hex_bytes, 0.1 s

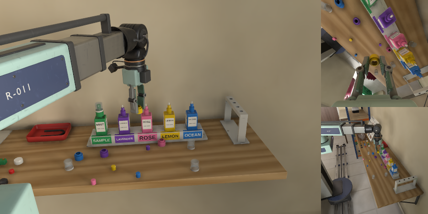R -84 349 803, 0 100 0, 51 -1 86, 28. Camera 530, -1 40 92, 100 3 0

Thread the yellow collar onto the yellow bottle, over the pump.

7778CE7DC80B7FE5ACFFF
